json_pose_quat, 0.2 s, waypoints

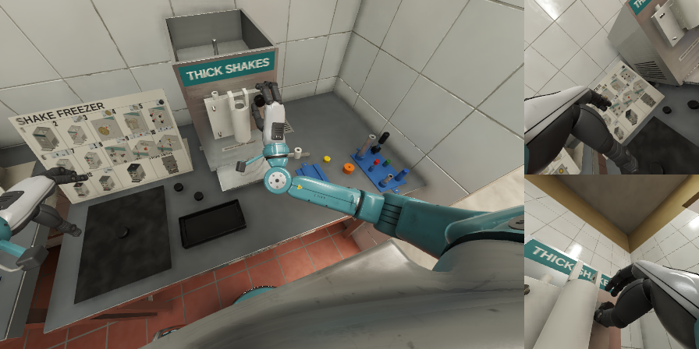R 567 -175 1042, 100 0 0, 0 -34 94, 39, tips 18 18 125, 24 71 125, 6 72 125. L 448 280 968, 31 -5 -95, -94 16 -31, 96, tips 15 12 123, 21 -106 124, 4 -106 125. Base. Camera 139 -25 1343, 53 -20 -82, -35 -94 0
{"right": {"position": [0.567, -0.175, 1.042], "rotation": [0.405, 0.579, 0.406, 0.580], "gripper": 0.039, "thumb": [0.018, 0.018, 0.125], "index": [0.024, 0.071, 0.125], "middle": [0.006, 0.072, 0.125]}, "left": {"position": [0.448, 0.280, 0.968], "rotation": [0.101, -0.638, 0.754, -0.120], "gripper": 0.096, "thumb": [0.015, 0.012, 0.123], "index": [0.021, -0.106, 0.124], "middle": [0.004, -0.106, 0.125]}, "base": [0.000, 0.000, 0.000]}

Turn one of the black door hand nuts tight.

{"right": {"position": [0.567, -0.176, 1.050], "rotation": [0.406, 0.578, 0.408, 0.579], "gripper": 0.023, "thumb": [0.011, 0.028, 0.124]}, "left": {"position": [0.449, 0.279, 0.969], "rotation": [0.100, -0.638, 0.754, -0.117]}, "base": [0.000, -0.001, 0.000]}
